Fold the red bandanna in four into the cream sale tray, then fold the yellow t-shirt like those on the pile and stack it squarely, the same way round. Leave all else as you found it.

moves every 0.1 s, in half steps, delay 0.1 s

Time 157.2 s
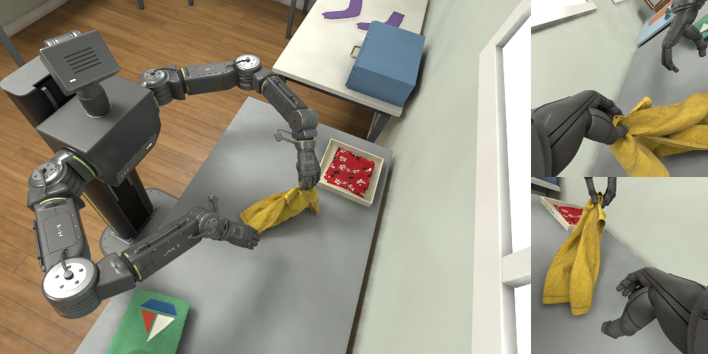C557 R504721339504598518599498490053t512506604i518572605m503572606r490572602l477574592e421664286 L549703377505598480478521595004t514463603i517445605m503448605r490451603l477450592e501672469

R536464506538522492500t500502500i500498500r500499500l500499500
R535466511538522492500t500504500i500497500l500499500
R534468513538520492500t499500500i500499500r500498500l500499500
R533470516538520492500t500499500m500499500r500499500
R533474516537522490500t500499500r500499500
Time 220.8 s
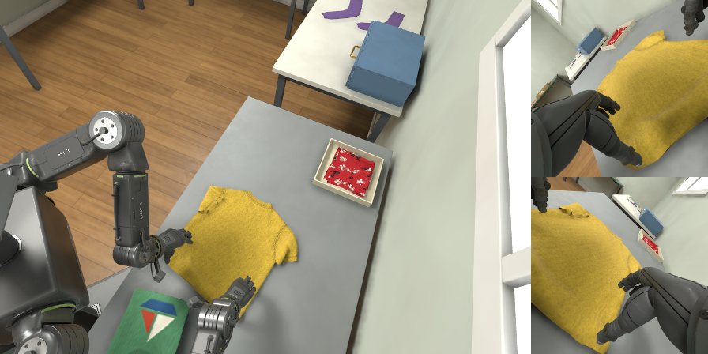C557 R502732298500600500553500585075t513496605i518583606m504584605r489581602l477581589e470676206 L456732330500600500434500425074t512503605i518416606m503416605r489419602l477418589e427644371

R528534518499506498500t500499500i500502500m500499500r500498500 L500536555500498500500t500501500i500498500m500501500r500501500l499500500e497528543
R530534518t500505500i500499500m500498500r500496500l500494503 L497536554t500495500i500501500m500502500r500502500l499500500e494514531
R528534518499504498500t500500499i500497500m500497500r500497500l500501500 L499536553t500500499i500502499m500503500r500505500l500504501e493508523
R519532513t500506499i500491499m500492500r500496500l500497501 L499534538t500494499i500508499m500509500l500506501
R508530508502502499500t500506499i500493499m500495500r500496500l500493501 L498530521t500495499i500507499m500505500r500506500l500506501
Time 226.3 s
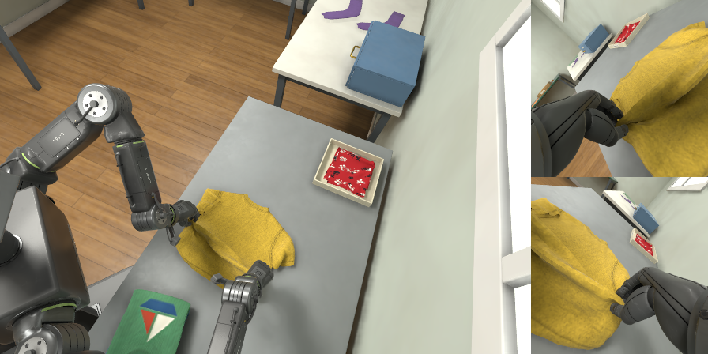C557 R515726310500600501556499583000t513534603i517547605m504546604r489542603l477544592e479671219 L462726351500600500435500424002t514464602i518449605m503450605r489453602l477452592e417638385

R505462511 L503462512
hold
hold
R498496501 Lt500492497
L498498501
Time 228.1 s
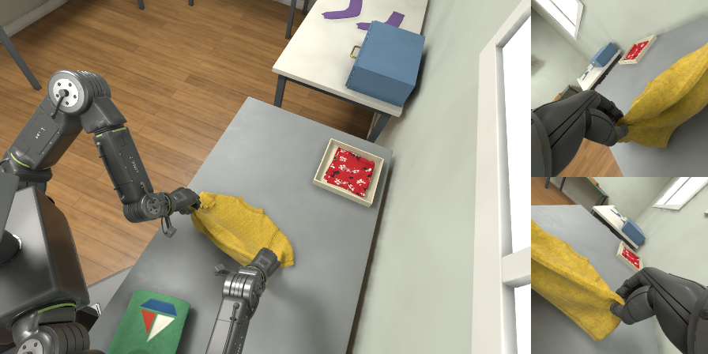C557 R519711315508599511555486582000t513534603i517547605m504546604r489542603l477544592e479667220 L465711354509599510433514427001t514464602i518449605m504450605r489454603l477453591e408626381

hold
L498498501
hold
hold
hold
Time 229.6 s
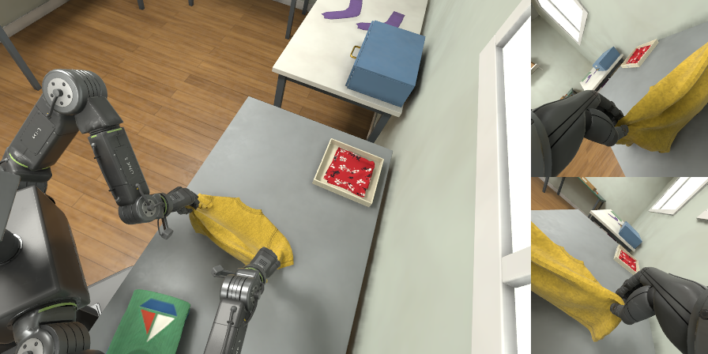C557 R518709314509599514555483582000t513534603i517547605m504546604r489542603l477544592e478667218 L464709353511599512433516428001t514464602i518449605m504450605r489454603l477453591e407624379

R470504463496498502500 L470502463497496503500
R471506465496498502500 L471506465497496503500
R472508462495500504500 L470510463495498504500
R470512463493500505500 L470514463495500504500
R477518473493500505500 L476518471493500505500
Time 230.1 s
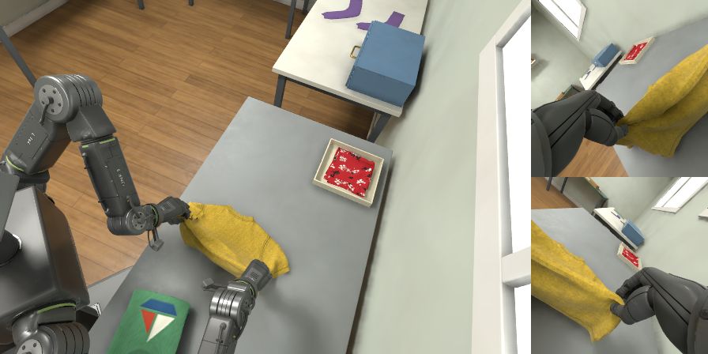C557 R512711306508599511555486582000t513534603i517547605m504546604r489542603l477544592e473670211 L458711345509599510434513426001t514464602i518449605m504450605r489454603l477453591e408621372

R487522486 L486522484
R501526506495500502500 L501526506495500504500
R512528521495500502500 L512528521
R518528531 L518528531496500502500
R519526533 L520528535
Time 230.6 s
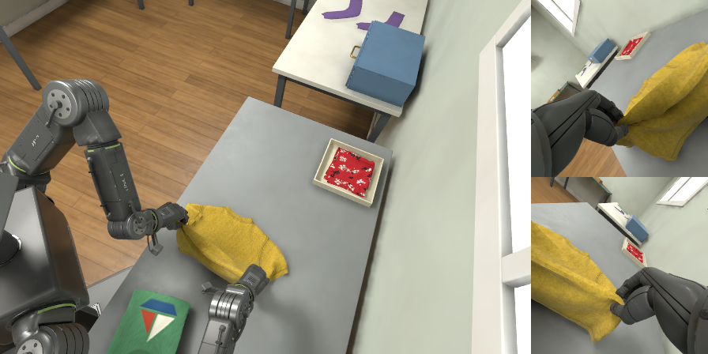C557 R512716305505600507555491583000t513534603i517547605m504546604r489542603l477544592e473671210 L457716344506600507434509426001t514464602i518449605m504450605r489454603l477453591e411624372

R518526531 L519528533
R517528529 L517528529e516528521
R515532524 L515532524
R512536521 L512536521500500500500
R507540516498500501500e516500526 L507542516497500503500
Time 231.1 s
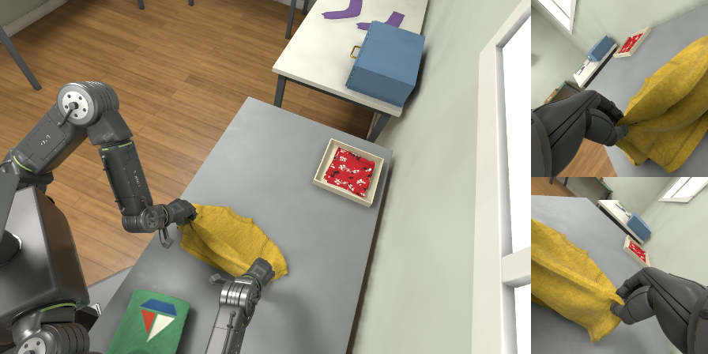C557 R516722311505600507555492583000t513534603i517547605m504546604r489542603l477544592e478671217 L462722350506600506434508426001t514464602i518449605m504450605r489454603l477453591e414628376

R503542512495500504500 L505544511495500504500
R501544508490500507500 L501544508490500507500
R501542506488500507500 L501542506489500509500e515542528
R500530504489500505500 L500530504e509534526
R499516503
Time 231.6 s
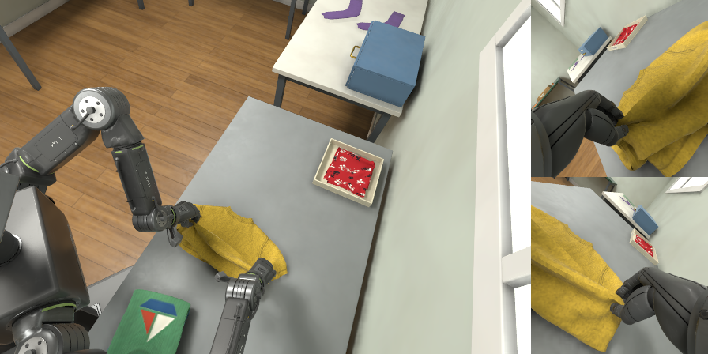C557 R517731313501600502555498583000t513534603i517547605m504546604r489542603l477544592e481671222 L463731352501600501434502425001t514464602i518449605m504450605r489454603l477453591e418635380

hold
R497500499500500500500
hold
hold
hold
R501488508 L503490507
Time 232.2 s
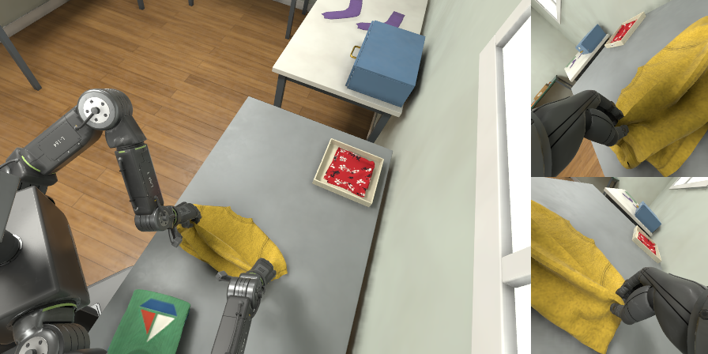C557 R517733313500600500555500583000t513534603i517547605m504546604r489542603l477544592e482671223 L463733352500600500433500425001t514464602i518449605m504450605r489454603l477453591e418638381

R509478516 L509480516
R512472523 L514474522e483500531
R516472526 L516474526497500499500e483510540
R517476528 L517478529e483512540
R517478529 L517480529
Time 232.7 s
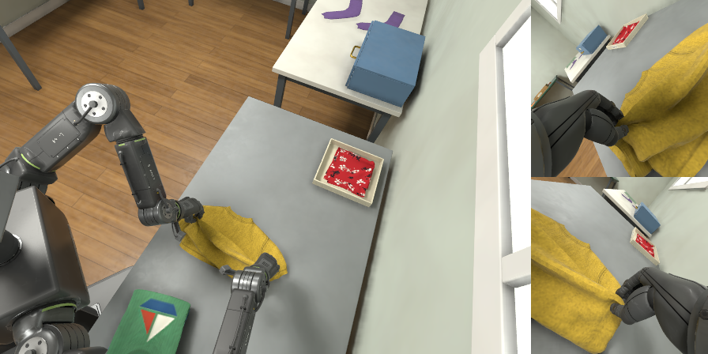C557 R519729316500600500555500583000t513534603i517547605m504546604r489542603l477544592e483670226 L465729354500600500433500425001t514464602i518449605m504450605r489454603l477453591e416637385

R518482531 L518484531
R519486529 L517486529
R512490521 L512492523
R506494513
hold
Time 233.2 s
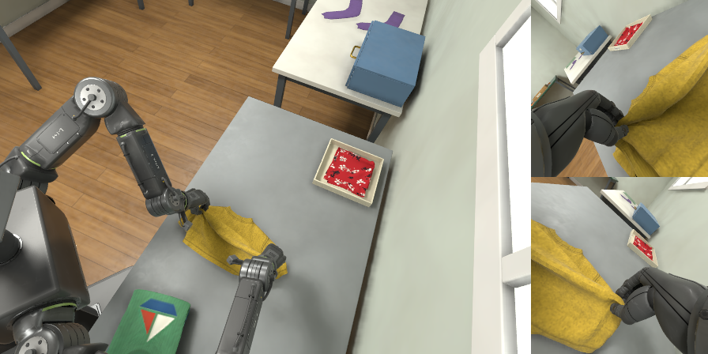C557 R524726322500600500555500583000t513534603i517547605m504546604r489542603l477544592e486668232 L470726361500600499433499425001t514464602i518449605m504450605r489454603l477453591e413638390

hold
hold
hold
R501510506 L501510506
R506522513 L506520513e508528514
R510530517 L508530518e510542524
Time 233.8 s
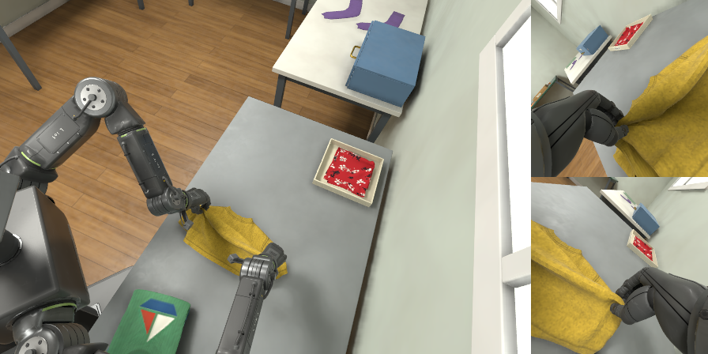C557 R524727322500600500555500583000t513534603i517547605m504546604r489542603l477544592e486668233 L470727361500600499433499425001t514464602i518449605m504450605r489454603l477453591e413639391

R510534517 L510534517e510544524
R507536516500500500500 L507536516
R506536513 L506536513
R502536510 L504538509
R503536507t501509497e505512517 L503536507
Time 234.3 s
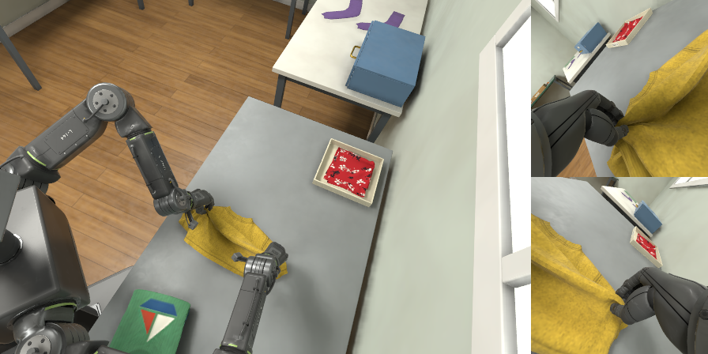C557 R526734326500600500555500583000t513534603i517547605m504546604r489542603l477544592e488671238 L472734364500600499433499425001t514464602i518449605m504450605r489454603l477453591e415646394

R498526501t500504499i500497499m500501500r500504500l499504500e503504512 L496526502t500497499i500504499m500500499r500497500l499497501
R493514494t500498501i500501500m500503501r500507500l499506500e501502502 L491514495t499504501i500501500m499499500r500495500l499495500
R488502488t499488501i500509500m500510501r500513500l500512500 L487504490t499515502i500493500m499491500r501490499l500489500
R487496486t499493502i500504501m500504501r500507500l501505500 L486498489t498510502i500497500m500497501r500495500l500495500
R491490489t499489501i500508500m500507500r500508500l500508500 L490492491t499513501i500492500m500493500r500492500l500492500
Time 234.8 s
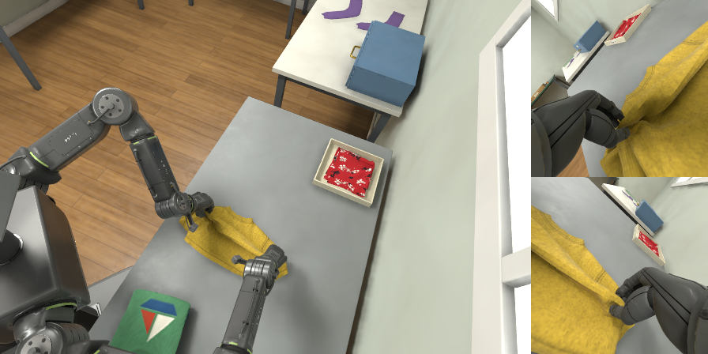C557 R526738325500600500555500583011t513529604i517552605m504552605r489551602l476553592e488672238 L472738364500600499433500425013t513472604i518447605m503446605r490447602l477445592e417649394

R495482493t500496500i500502500m500502500r500503500l501504500 L493482494t500504500i500498500m500499500r500497500l500498500
R496462500t500492500i500507500m500507500r500508500l501508500 L497462497t500508500i500493500m500493500r500492500l500492500
R496444500t500499500i500501500m500501500r500502500l501502500 L497446499t500502500i500498500m500498500r500498500l500498500
R496436500500506500500t500494500i500506500m500506500r500506500l500506500 L499436503500506500500t500507500i500493500m500493500r500493500l500493500e474460501
R494436496500512500500t500499500i500502500m500502500r500501500l500502500 L499436503500512500500t500502500i500498500m500498500r500498500l500498500e469462505
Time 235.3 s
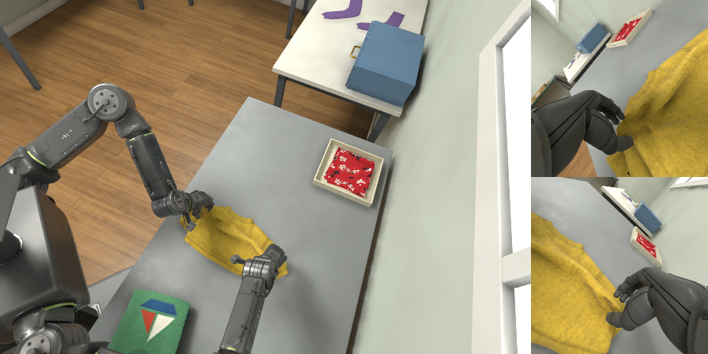C557 R525732324500600500556500583025t512520605i517558605m504558605r489559603l477560592e487671236 L471732363500600499433499425029t513481604i518440605m503440605r489440602l477438592e415647394

R489438485500520500500t500493500i500507500m500507500r500507500l500507500 L505440507500520500500t500507500i500493500m500493500r500493500l500493500
R482444473500526500500t500498500i500502500m500502500r500502500l500502500 L510444513500526500500t500502500i500498500m500498500r500498500l500498500
R473448459500530500500t500493500i500506500m500506500r500507500l500507500 L517448519500530500500t500507500i500493500m500493500r500493500l500493500
R468454453500530500500t500490500i500510500m500510500r500510500l500510499e480478459 L520454522502530499500t500511500i500490500m500490500r500490500l501492500
R473468464500522500500t500485500i500515500m500515500r500514500l500512498 L516468517501522497500t500515500i500485500m500485500r500485500l501489498
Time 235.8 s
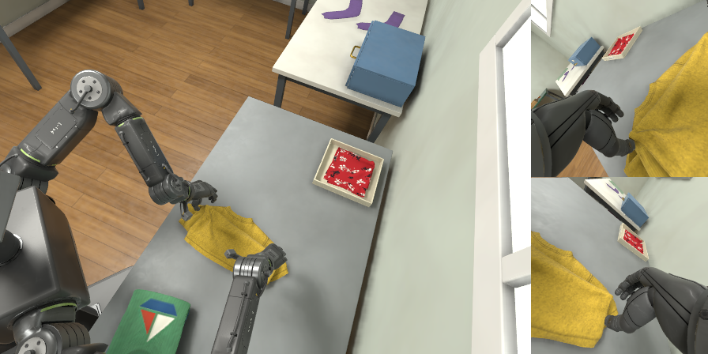C557 R523721320500600500566500575036t512515604i517563605m503564605r489564603l477566592e485666231 L473722365500600499424499435040t512487604i518434605m503434605r489434602l477432592e408640397

Rt500486500i500514500m500514500r500513499l500510498 Li500489500
Ll499494498
Rl500503499 L501498502
R497498499l500502499 L498500501500500500500
hold
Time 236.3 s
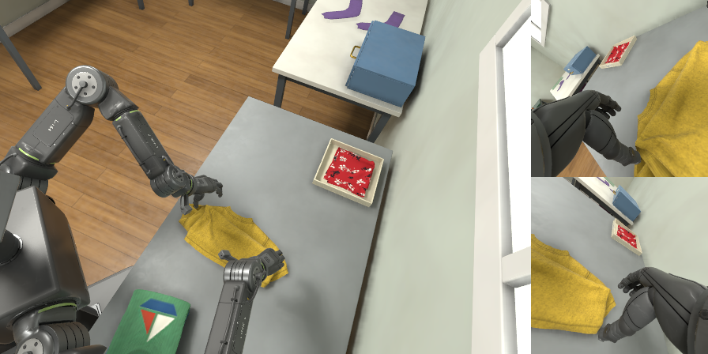C557 R520718316500600501573500568070t512498605i517580606m503581605r489580602l477580590e483664227 L475718367501600500418500443070t512502604i518420605m503419605r489419602l477419590e405639399

B500502498
B501507491
B503513482
L497498503 B505520473
B507527464
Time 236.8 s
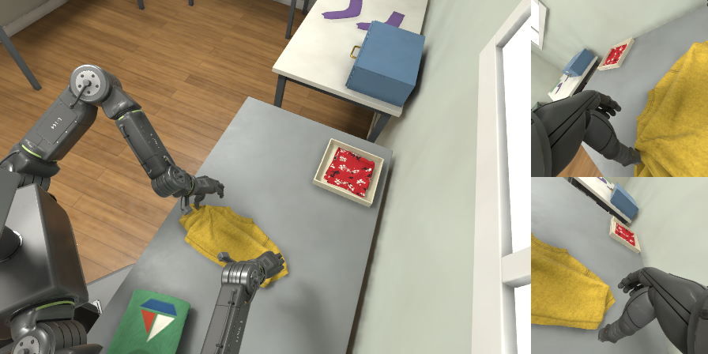C557 R519717313500600501576500565070t512498605i517581606m503581605r489581602l477581589e480664227 L477718366500600500416500446070t512502604i518420605m503419605r489419602l476419589e407639401

B508534456
B510539449
B512544442
B513549435
B514552430
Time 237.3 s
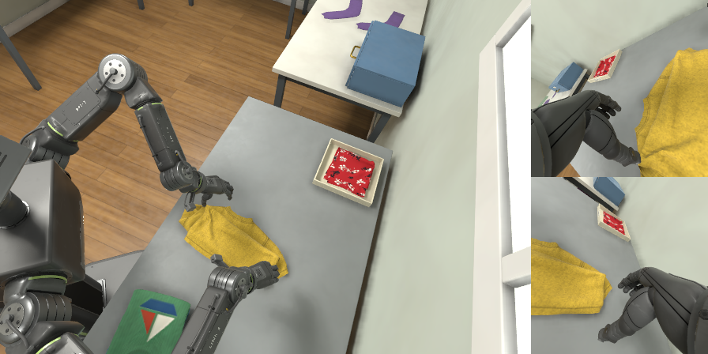C557 R515717306500600501587500549070t512498605i517581606m503581605r489581602l477581589e461664228 L483717366500600500407500463070t512502604i518420605m503419605r489419602l476419589e420639413

B515555426
B516557423
B517559421
B517560420
B517559420
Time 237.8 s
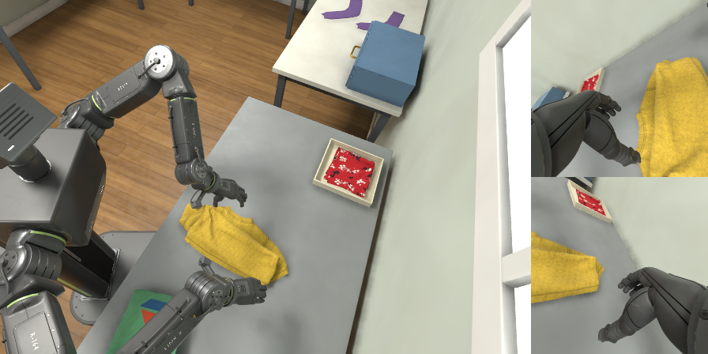C557 R506717296500600501598500522070t512498605i517581606m503581605r489581602l477581589e432664237 L493718363500600500400500492070t512502604i518420605m503419605r489419602l476419589e446639425

B516558422
B516556425
B515554428
B514551432
B512547438
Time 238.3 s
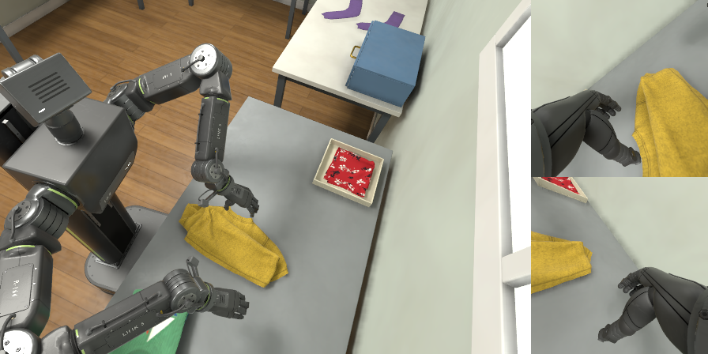C557 R495717290500600500600500493070t512498605i517581606m503581605r489581602l477581589e407664254 L502718357500600499402500521070t512502604i518420605m503419605r489419602l476419589e475639431

B511541444
B509536451
B507530459
B506524468
B504518477
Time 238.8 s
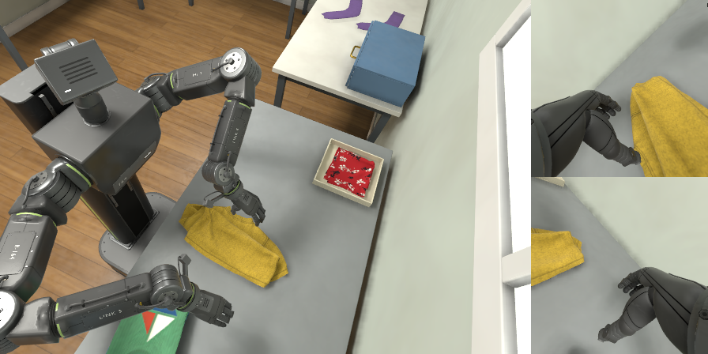C557 R487718287500600500597500475070t512498605i517581606m503581605r489581602l477581589e392664270 L506718353500600499407500538070t512502604i518420605m503419605r489419602l476419589e495639429

B502511486
hold
hold
hold
hold
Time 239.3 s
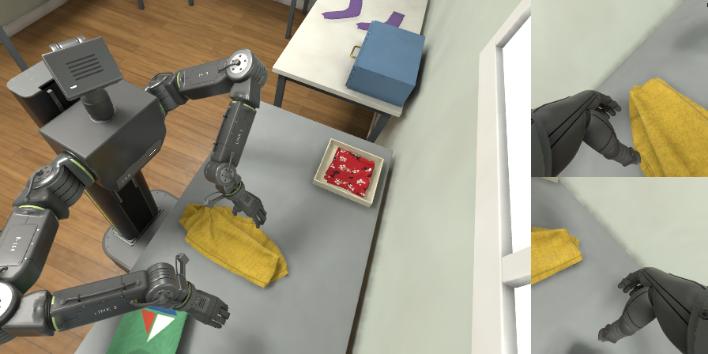C557 R485717287500600500596500471070t512498605i517581606m503581605r489581602l477581589e389664274 L507718351500600499409500542070t512502604i518420605m503419605r489419602l476419589e500639428

hold
R500500509t501499500i500501500m500501500r500502500l500501500 L500502504
R500510529500504500500 L495512513500506500500t500502500i500498500m500498500r500498500l500498499
R500524550500508500500t500497500i500503500m500503500r500503500l500502499 L488524523500512500500i500497500
R500534570500510500500 L486534532500516500500t500503500m500497500r500497500l500497499
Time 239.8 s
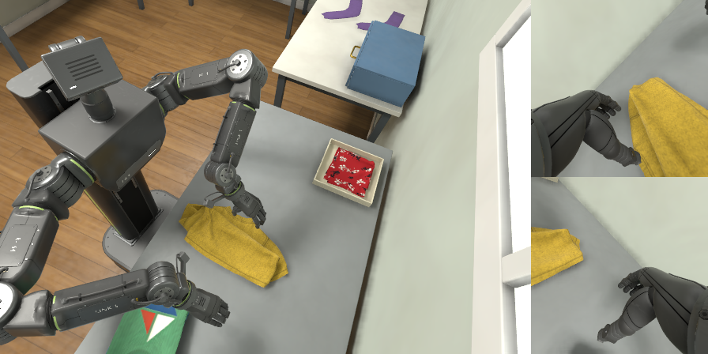C557 R485719289500600500595500470072t513497604i517582606m503581605r489582602l477582589e390664274 L506719352500600500410500544072t512503604i518418605m503418605r489418602l476418589e500639428

R502536578500510500500t500497500i500502500m500503500r500503500l500502499 L485536535500516500500i500498500
R501538582500510500500i500502500m500502500l500503499 L485538535500516500500t500503500i500498500m500497500r500497500l500497499
R501538581500510500500t500498500i500503500m500503500r500503500l500504498 L485538535500516500500i500498500
R501540581500512500500e561504515 L483540536500518500500t500502500i500498500m500497500r500497500l500498499e518532531
R501538581500512500500t500498499i500502499m500503500r500503500l500502499 L483540536501518502500t500502500i500498500e522542536
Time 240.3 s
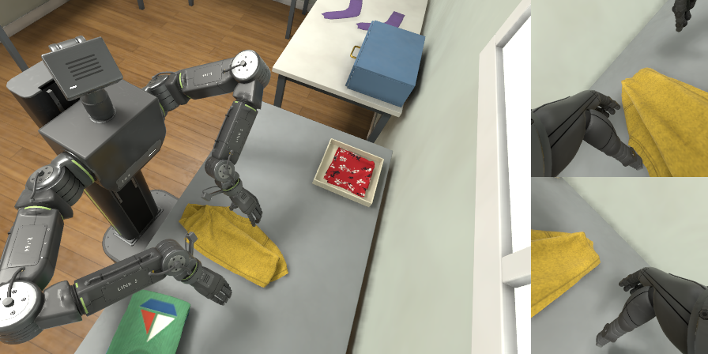C557 R486726303500600500593500463080t513493604i518586605m503585605r489586602l477585588e398666275 L504726358500600500415500553079t512507604i518415605m503415605r489415602l477416588e503643433

R501540581501512502500 L485540535501518502500m500497500r500497500l500497498e522546536
R501540581501510502500t500497499i500504499m500503500r500503500l500502499 L485540535500516500500t500502499i500498499e521548539
R501540581500510500500 L485540535500518500500t500503499m500497500r500497500l500498499e521556543
R501536576500510500500 L484536533500516500500e519560544
R500524555 L488524523500512500500e514542536
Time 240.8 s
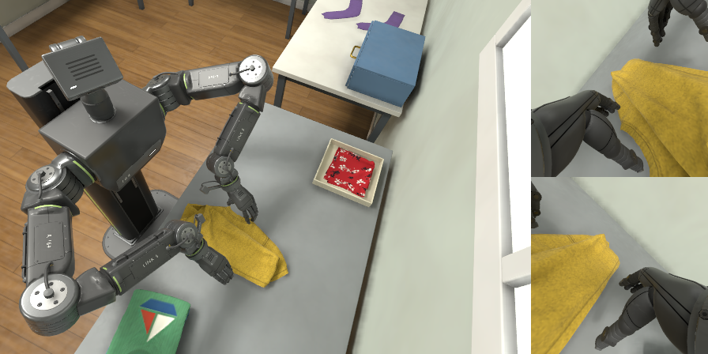C557 R486735320500600500589501455081t512490603i518587605m503589605r489590602l477588586e412668279 L501735365500600500423500564081t512510603i518414605m503411605r489410602l477414587e507652441

R500514530500504500500 Le506526515
L495504504t501500500
R497500503
hold
hold
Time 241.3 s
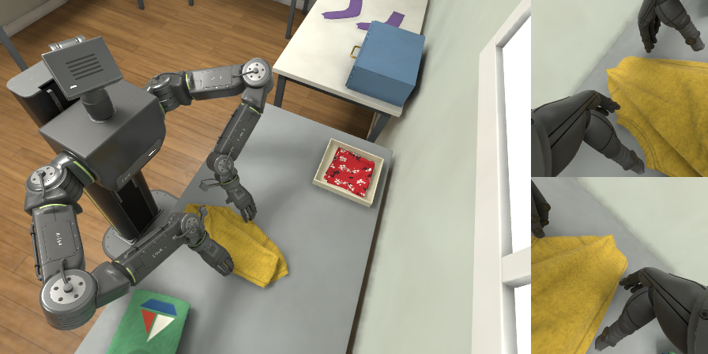C557 R486738326499600500588501453081t512490603i518588605m503589605r489590602l477588586e418669282 L500738368500600500426500567081t513511603i518415605m503410605r489409602l477412586e509658445

hold
hold
R497498497
hold
hold
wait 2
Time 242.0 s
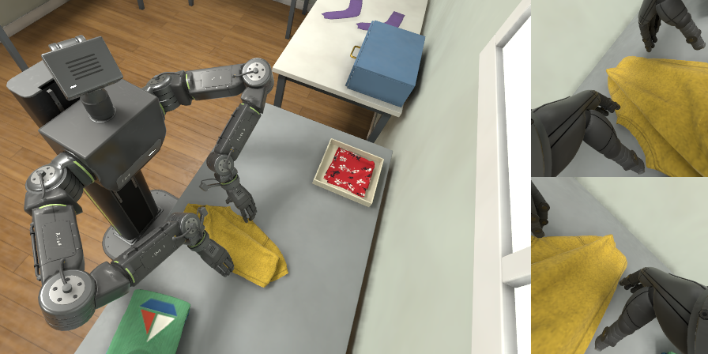C557 R486737325499600500588501453081t512490603i518588605m503589605r489590602l477588586e418669282 L500738368500600500426500567081t513511603i518415605m503410605r489409602l477412586e509658445

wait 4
R500512504501500502500t500501500m500499500r501499500 L498512495t500499500m500501500r500502500
R501526506t500502501i500499500m500498500r501498500l500499501 L496526491501500502500t500498501i500498500m500502500l500501501
R503536507502500504500 L495536489
R502538505502500504500r500499500 L493538490
R500532504 L494530492
R499522503 L494522496
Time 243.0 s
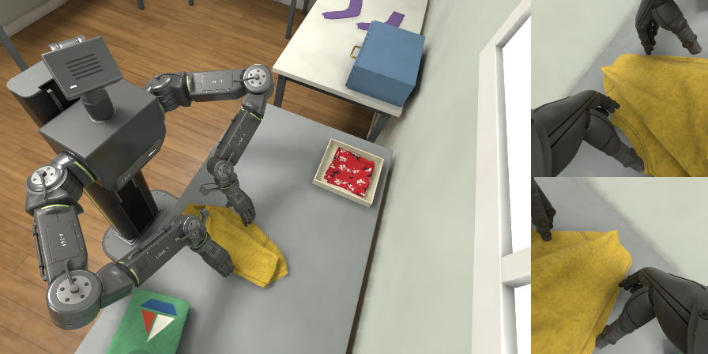C557 R487742326497600501588503453081t512491604i517584606m503588605r490588602l477587586e420672282 L499743366499600501426499567081t513509604i518413605m503412605r489411602l477413587e510662442

R499514503 L496514500500500500500
R499510503 L499512503
R498508501 L508506514
R497504497i500505499 L518504525e501518537
R496504495i501505498 L525502533m500501500e499518548
